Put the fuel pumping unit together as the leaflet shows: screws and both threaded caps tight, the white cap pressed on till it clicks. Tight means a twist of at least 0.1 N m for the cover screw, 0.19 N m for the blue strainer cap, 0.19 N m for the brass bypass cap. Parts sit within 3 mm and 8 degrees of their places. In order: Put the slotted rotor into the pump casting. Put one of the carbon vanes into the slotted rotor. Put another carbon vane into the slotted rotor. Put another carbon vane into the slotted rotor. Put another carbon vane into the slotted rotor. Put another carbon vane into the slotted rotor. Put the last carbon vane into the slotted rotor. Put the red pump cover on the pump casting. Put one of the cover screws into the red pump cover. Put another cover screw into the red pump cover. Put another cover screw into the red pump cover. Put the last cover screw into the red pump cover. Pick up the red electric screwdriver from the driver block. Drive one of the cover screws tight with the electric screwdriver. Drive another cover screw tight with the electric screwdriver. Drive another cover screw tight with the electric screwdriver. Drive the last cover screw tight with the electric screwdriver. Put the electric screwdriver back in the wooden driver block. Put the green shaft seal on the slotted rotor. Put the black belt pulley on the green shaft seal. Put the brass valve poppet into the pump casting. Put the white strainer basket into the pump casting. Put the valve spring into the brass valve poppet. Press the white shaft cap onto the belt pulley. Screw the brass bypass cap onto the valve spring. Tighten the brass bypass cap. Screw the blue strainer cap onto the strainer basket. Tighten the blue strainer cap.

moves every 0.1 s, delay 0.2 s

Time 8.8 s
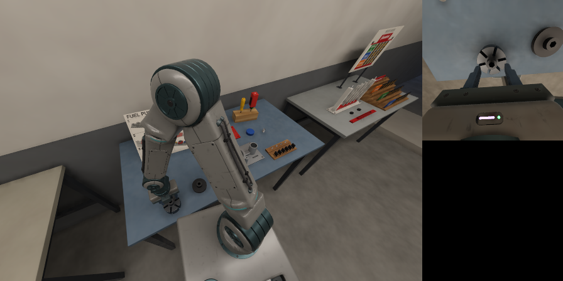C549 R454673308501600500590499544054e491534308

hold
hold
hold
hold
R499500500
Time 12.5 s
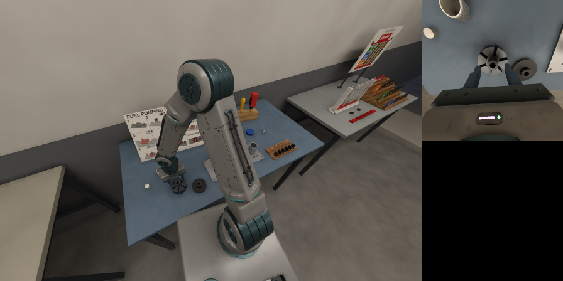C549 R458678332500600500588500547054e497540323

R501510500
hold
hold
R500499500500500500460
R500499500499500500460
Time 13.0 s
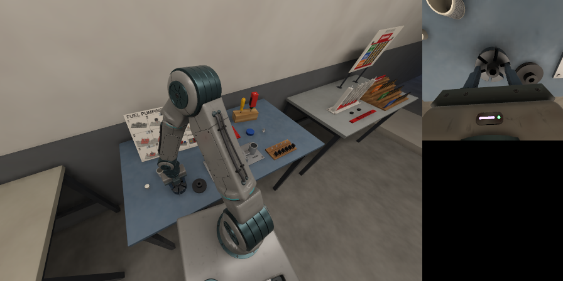C549 R458683332500600500588500547054e493543325

R500500500500500500460
R499500500500500500490
R500500500500500500490
R500500500500500500490
hold
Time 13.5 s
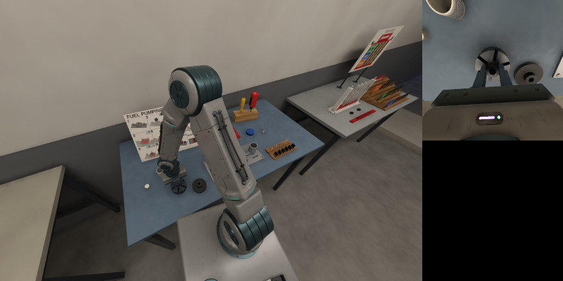C549 R458682332500600499588500547027e493543325

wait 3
R504489506500501500500
R509479513
R520472524500503500500
R529468532500504500500
R534469536501504500500
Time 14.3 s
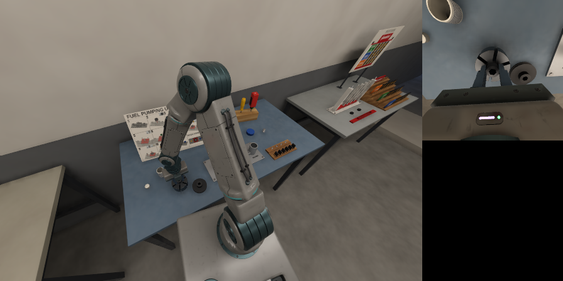C549 R462676337500600499589501545027e502539326

R537472534501504500500
R539474531500504500500
R540475530500504500500e535493491
R541475528500504500500
R542476527501504500500
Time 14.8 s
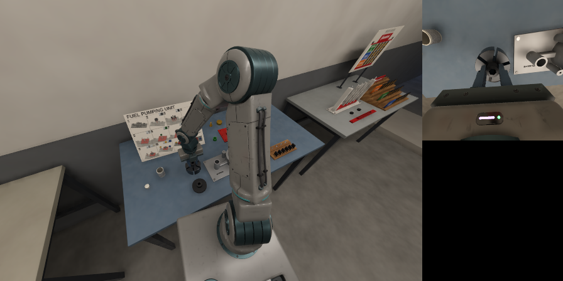C549 R482662355500600498592501538027e523533322

R543476524501504500500
R545477522500504500500
R547477521500504500500
R548478519500504500500
R548479516501505500500
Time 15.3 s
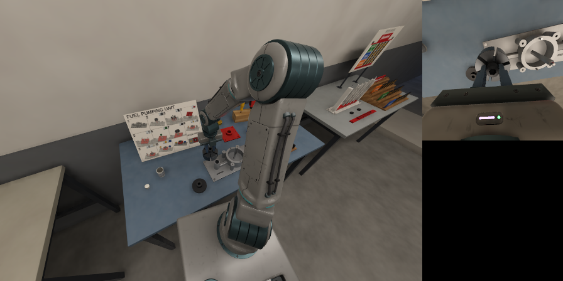C549 R506651368499600499595501531027e535529314

R549481513500505499500e516498490
R550484511500504499500e517499492
R548488508500503500500e514500493
R537495504500503500500
R524501501501502500500
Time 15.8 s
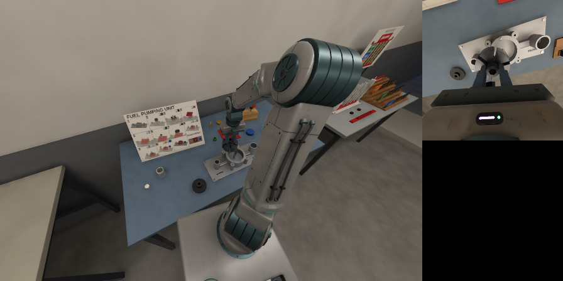C549 R532644375499600499597501524027e544528309

R511502501501501500500
hold
hold
hold
R500496499
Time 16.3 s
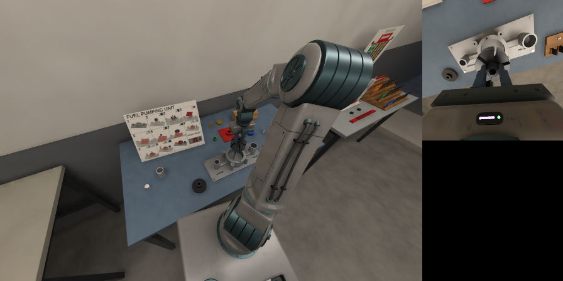C549 R539645376499600500598501522027e546529309

hold
hold
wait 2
R499501500500501500500
R498506500500502500500
R498507500
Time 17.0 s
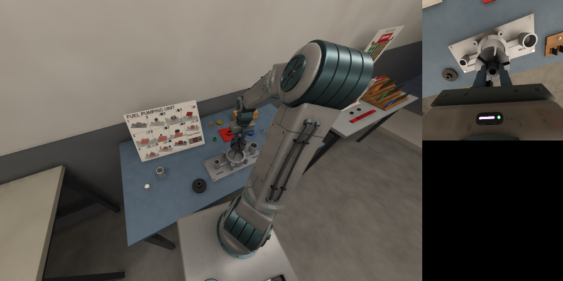C549 R539646376499600500598501521027e546529310

R500505500
R500504499
R500504499
R500501499
R500498499
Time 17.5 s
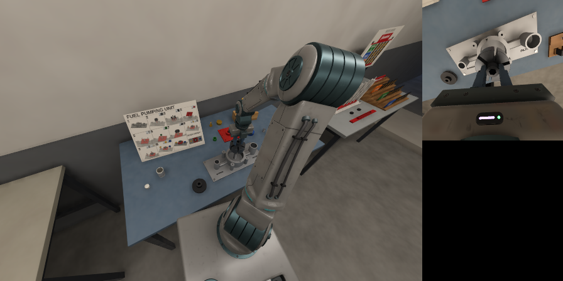C549 R538651376499600500598501520027e548531313

hold
hold
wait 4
R499509499
R499523499
R500532499
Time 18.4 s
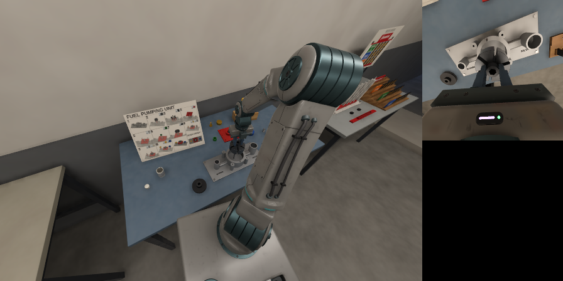C549 R538652376499600500598501520027e548532314

R500534499
R500532498
R499528498
R499520498
R499512498
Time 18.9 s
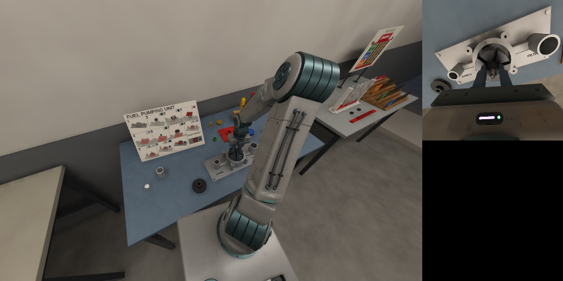C549 R538671376499600500598501520027e550540328

hold
R500498498
hold
hold
R499500498500500500515
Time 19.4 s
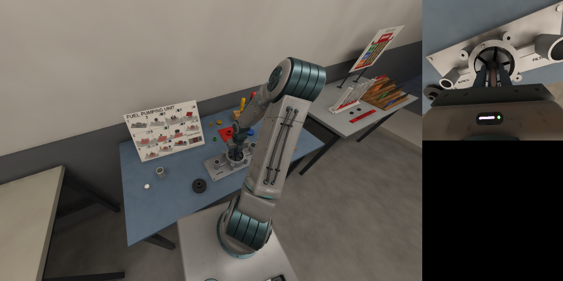C549 R538676376499600500598501520027e550542331

hold
hold
hold
R501501500
hold
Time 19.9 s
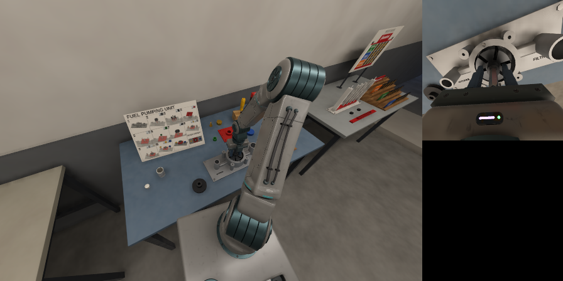C549 R538676376499600500598501520042e550542331

hold
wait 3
R500500501
hold
hold
hold
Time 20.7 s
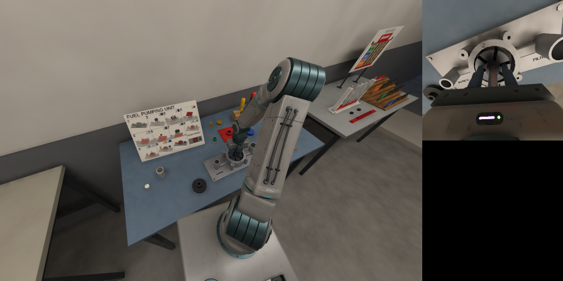C549 R538677376499600500598501520042e550542331

R500481500
R500462500500499500500
R500451499500497500500
R500451500500496500500e499480465
R504459501500497500500e500486471
R511472501499497500500e501491480
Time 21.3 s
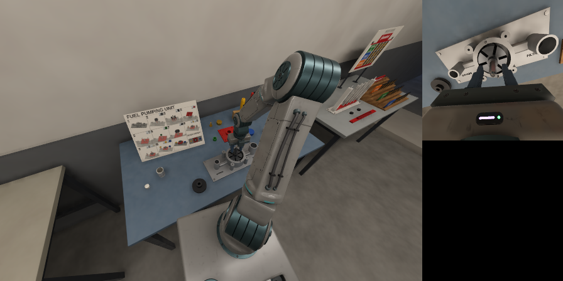C549 R538660376499600500597501523042e549533318

R526491503499496501500
R540507505500496501477
R550515506500496500500
R551517506500496500500
R550518505500496500500
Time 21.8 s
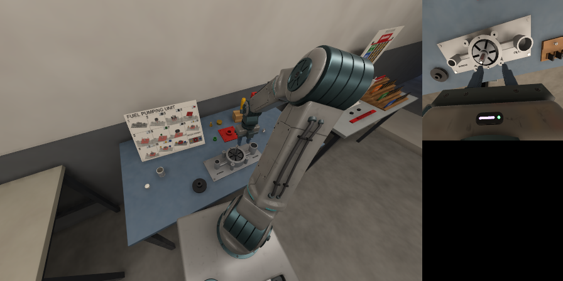C549 R551653378499600500596501529025e556534314

R550519505500495499500
R550519506500495499500
R549520506500496500500e532521506
R549520505501496500500e533523504
R549521505501496500500
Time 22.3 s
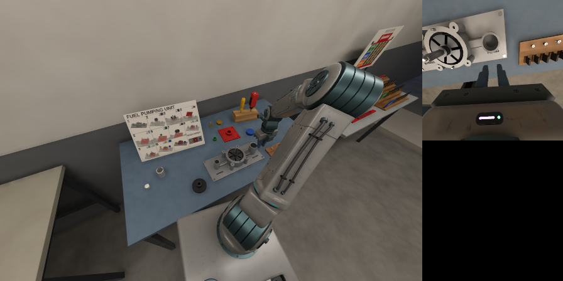C549 R579663381499600499593501538019e572544319

R547521505500496499500
R543521505500496499500
R533518504500497499500
R522514502500498500500
R510507501
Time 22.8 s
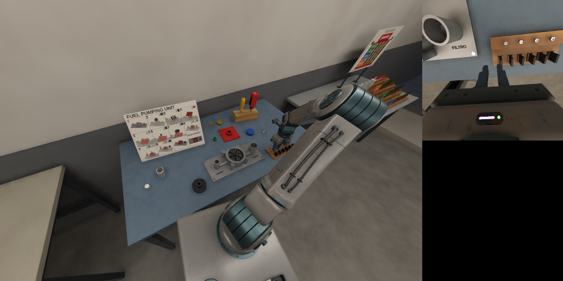C549 R603675383499600500590501545019e586557321

R503502501501499499500
hold
R499499500500500500500
hold
hold
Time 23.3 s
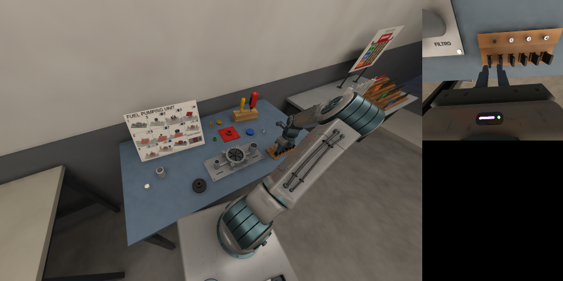C549 R607678384499600500589501546019e588559322

hold
R496507500500501500500
R493513500500502500500
R494514500
R497512500
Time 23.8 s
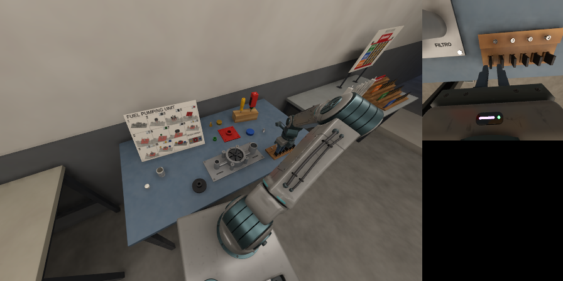C549 R606680384499600500589501545019e588560323

R500507499
hold
hold
R500500500500500500481
hold
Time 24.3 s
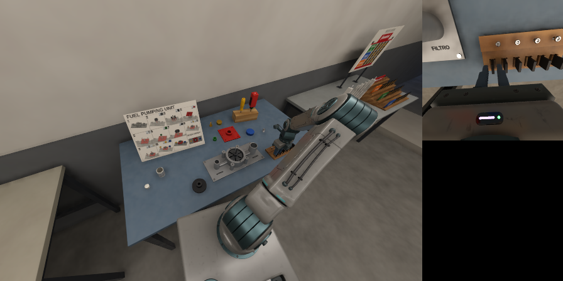C549 R605684384499600500589501545019e588561325

hold
hold
hold
R499500501
hold
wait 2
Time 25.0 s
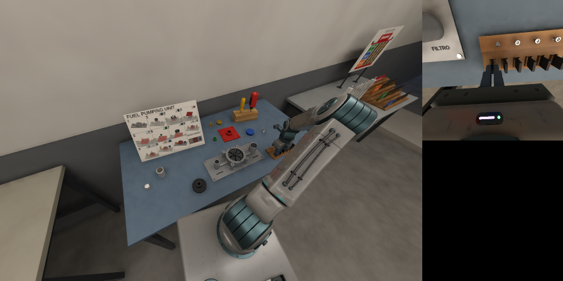C549 R605684384499600500589501545005e588561325

R500486500
R498473502
R489473513500498500500
R478482526500495500500e491498509
R469486535500492500500
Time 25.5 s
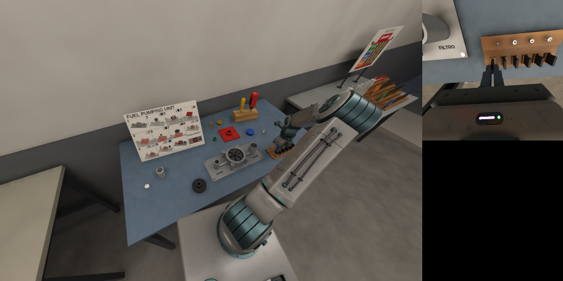C548 R603675387499600500589501546005e586557324

R464485535500492500500
R459484530500492500500
R456485526500492500500
R454485520500492500500
R452484514500492500500
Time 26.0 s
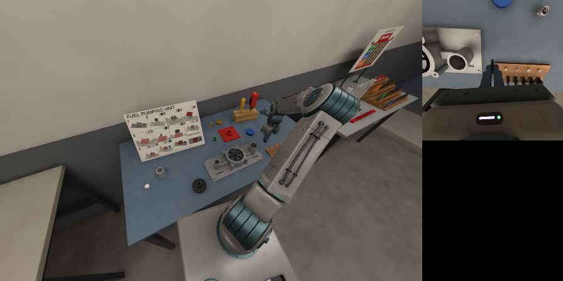C549 R583667403499600500581501558005e577557332

R451485505500493500500
R450486497500493500500e481486498
R451487487500492501500
R453488480500492501500
R456490473500492500500
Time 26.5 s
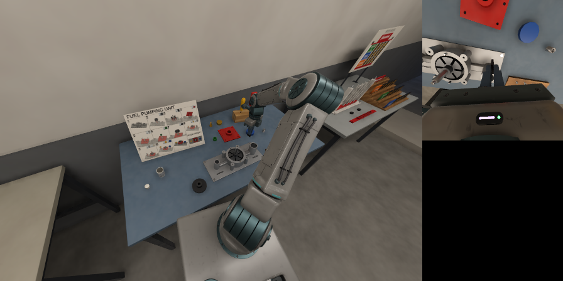C549 R557659404499600500572501569005e566550332

R459493467500492500500
R463496462499492500500
R468501461499492501500
R476510468500493501500
R485518478500495500500
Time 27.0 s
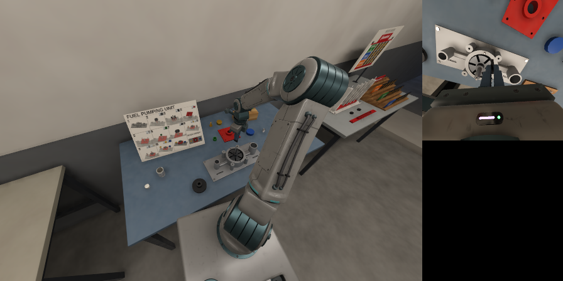C549 R535656387499600500561501579005e555539324

R493522489499496500500
R498522496499496500500
R501514500e505508509
R500505500e504503503
R500500500501500500500
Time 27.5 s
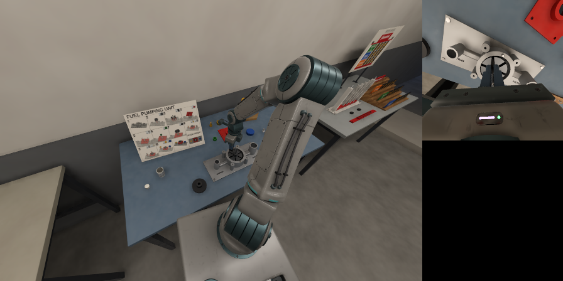C549 R531666380499600499555502584005e555541327

hold
hold
hold
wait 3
R500506500
R500513501
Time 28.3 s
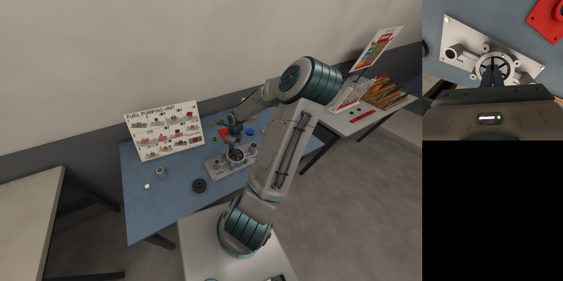C549 R531666380499600500555501584005e555541327

R500516501
R500514500
R500516499
R500517500
R500511500
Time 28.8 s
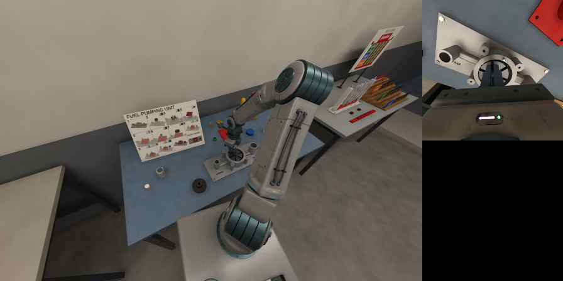C549 R531674380499600500555501584005e555545333

hold
hold
hold
R500500500499500500514
hold
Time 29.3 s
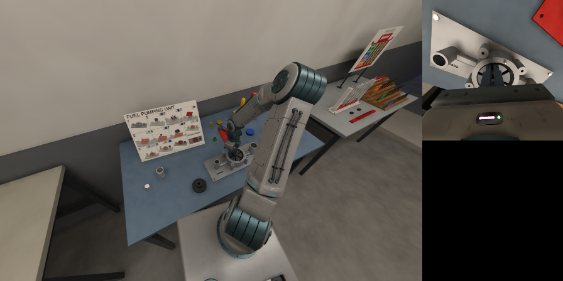C549 R531677380499600500555501584005e555546334

hold
hold
hold
hold
R500481500500502500500
R500462500500504500500
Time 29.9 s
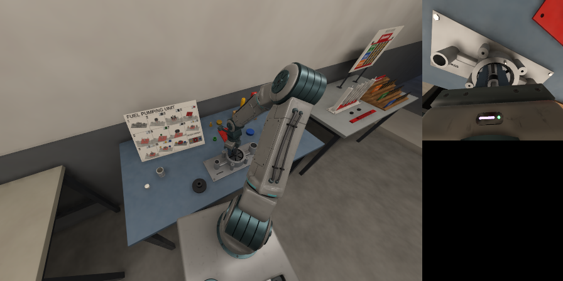C549 R531677380499600499555502584019e555546334

R500452500501506500500
R502454500500507500500
R515466502500507500500
R531482502500507500500
R545496503499507500500e520503492
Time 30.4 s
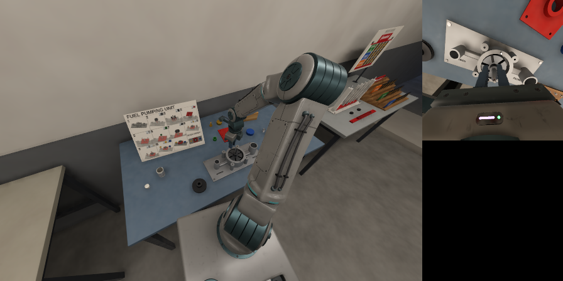C549 R532657381499600500562501578019e553536320

R552506505499508500500
R555512505500508500500
R554513505500508500500
R553514504500508500500
R553516504500508500500
